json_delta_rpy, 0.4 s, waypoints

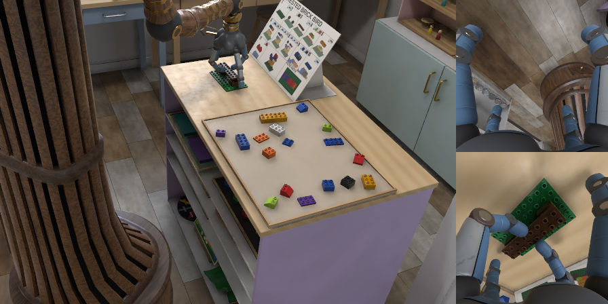R 713 -178 822, 0 0 -100, 80 -60 0, 25, tips 0 -23 162, 115 0 177, 0 22 162, -116 0 177. L 429 493 640, 0 0 -100, 85 -53 0, 195, tips 0 110 179, 110 0 179, 0 -110 179, -110 0 179. Base. Camera -848 -930 1787, 71 33 -62, 46 -89 5

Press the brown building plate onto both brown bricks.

{"right": {"position": {"x": 0.3, "y": -1.7, "z": -1.3}, "grip": 0.05, "thumb": {"thumb_x": 0.0, "thumb_y": 15.7, "thumb_z": -12.0}, "index": {"index_x": 0.6, "index_y": 0.0, "index_z": -0.7}, "middle": {"middle_x": -0.9, "middle_y": -21.3, "middle_z": -16.3}, "ring": {"ring_x": 0.1, "ring_y": 0.0, "ring_z": 0.1}}, "left": {"position": {"x": 0.1, "y": -0.2, "z": 0.1}, "rotation": {"roll": 0.1, "pitch": 0.0, "yaw": 0.0}}, "base": {"forward": 0.0, "left": 0.1, "turn_left": 0.0}}
